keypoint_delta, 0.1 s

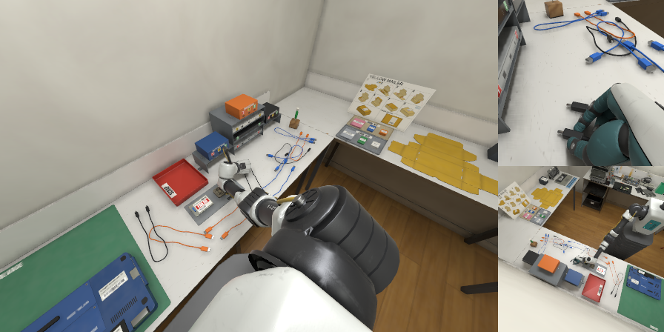R -47 735 665, -20 78 60, 95 0 31, 0, tips 17 36 124, 16 58 125, 7 43 72, -10 40 64, -21 39 57. Base. Head -50 48. Camera 748, 0 75 67, 100 0 0

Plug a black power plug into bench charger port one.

R500497500500500501500500501t499510497i501490497m500500497r500500497l501501497 B500500500 E501500
